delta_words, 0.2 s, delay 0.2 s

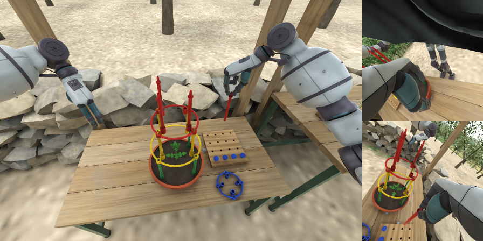R 228 386 557, 0 100 0, -97 0 25, 0, tips 21 45 153, 24 70 155, 9 55 81. L -368 427 429, 1 100 -2, -77 2 64, 56, tips 22 -19 153, 33 -96 154, 9 -96 154. Head 3 46. Camera 909, 0 72 70, 100 0 0

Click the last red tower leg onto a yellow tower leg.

R left 57 up 89 near 10 tipaway 0t501504499i501496499m500500502 L right 0 close 1t500500500i500500500m500500500
